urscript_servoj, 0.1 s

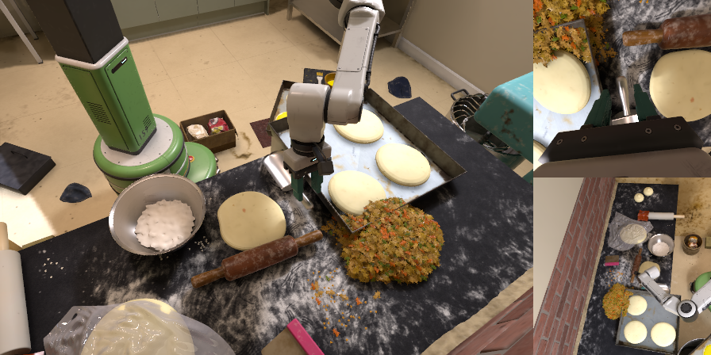R joints -10 83 106 96 -70 -64 132, 719 -328 68, 19 -18 -97, -71 -70 0, 41. Torso joints 492. Camera 714 -743 653, -14 58 -80, 96 28 4
servoj([-0.1674, 1.4557, 1.8552, 1.6841, -1.2150, -1.1200, 2.3047])
rq_move(143)
set_torso([0.492])

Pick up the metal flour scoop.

servoj([-0.1562, 1.4322, 1.8659, 1.6524, -1.1985, -1.1051, 2.3153])
rq_move(166)
